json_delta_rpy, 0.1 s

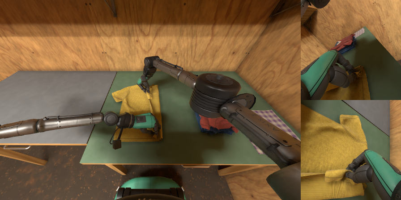R 639 22 836, -1 -34 -94, 36 88 -32, 0, tips 15 39 125, 21 53 126, 4 53 125, -13 47 122, -27 49 109. L 351 -27 831, -1 -43 -90, -17 89 -43, 0, tips 15 -33 124, 21 -47 125, 8 -47 125, -12 -47 122, -27 -49 110. Base. Head 0 40. Camera 140 0 1293, 68 0 -74, 0 -100 0

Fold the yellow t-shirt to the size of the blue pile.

{"right": {"position": {"x": 0.1, "y": 0.7, "z": -0.4}, "rotation": {"roll": 0.7, "pitch": 0.0, "yaw": 0.0}}, "left": {"rotation": {"roll": 0.5, "pitch": 0.0, "yaw": 0.0}}}
